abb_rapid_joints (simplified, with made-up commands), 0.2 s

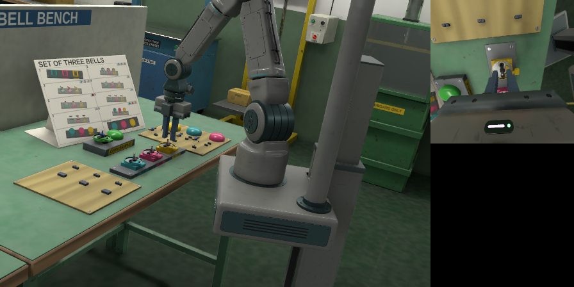R joints 60 22 22 130 -16 30 -91, 342 -244 60, 0 0 -100, -91 42 0, 18. Torso joints 483. Base. Camera 225 1330 595, -2 -95 -32, -99 -3 15
MoveAbsJ [60.2,21.9,22.0,130.2,-15.8,30.3,-90.9], v10, fine, tool0;
g_MoveTo 18.2;
Set_torso [482.7];
Set_base [0.0,0.0,0.0];

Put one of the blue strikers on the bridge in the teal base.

MoveAbsJ [62.5,19.6,20.3,128.2,-11.9,33.8,-87.3], v150, fine, tool0;
g_MoveTo 50.3;
